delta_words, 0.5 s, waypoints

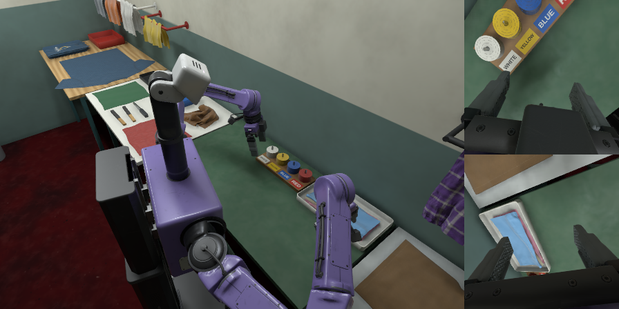R 281 703 519, 28 94 20, -85 34 -41, 93. L 87 735 955, 19 98 -8, -37 0 -93, 94. Base. Camera 887, -2 63 78, 100 3 0

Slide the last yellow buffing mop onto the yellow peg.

done
